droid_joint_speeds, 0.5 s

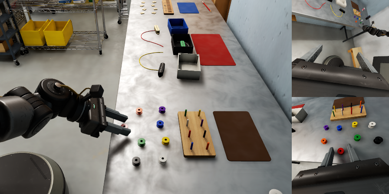R joints 97 110 -140 135 11 -56 -92, 348 -587 919, 68 -43 -60, -54 -84 0, 42. L joints 94 37 -70 100 -64 28 -73, 530 80 1154, -5 -75 -65, -85 -32 43, 110. Torso joints 742. Camera 69 -949 1400, 54 54 -64, 71 -71 0

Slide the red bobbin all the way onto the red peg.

[0.01, -0.01, -0.02, -0.01, 0.02, 0.00, -0.01, 0.85, 0.00, 0.00, 0.00, 0.00, 0.00, 0.00, 0.00, 0.00, 0.000]
